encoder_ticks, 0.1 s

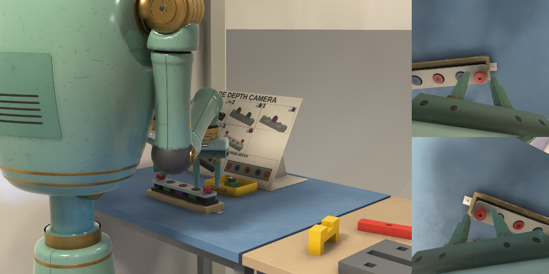R joints 4 -3 -9 109 120 143 122, 353 -184 75, 0 -1 -100, -17 99 -1, 44. L joints 54 5 -76 72 82 -104 -127, 433 -3 77, -1 0 -100, 68 73 0, 44. Torso joints 423. Base. Camera -1105 -790 496, 91 38 -18, 38 -92 -1
2096,2010,1951,3287,3413,3671,3431,44,2658,2107,1181,2867,2985,868,604,44,423,0,0,2048

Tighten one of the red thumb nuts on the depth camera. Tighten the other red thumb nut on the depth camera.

2138,2105,1878,3343,3383,3846,3400,44,2689,2121,1189,2920,3044,803,659,44,423,0,0,2048
